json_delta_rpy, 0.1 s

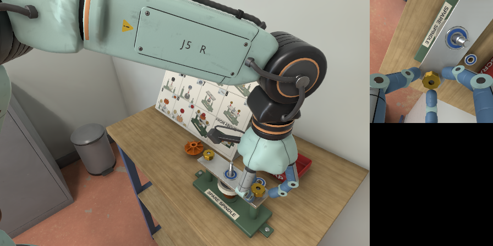R 441 -270 116, -1 1 -100, 100 0 -1, 37, tips 0 -26 146, 23 13 147, -23 13 147. Base. Camera 183 -404 486, 47 65 -59, 77 -63 -9

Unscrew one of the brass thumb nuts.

{"arm": {"rotation": {"roll": 0.0, "pitch": 0.0, "yaw": -12.7}}}
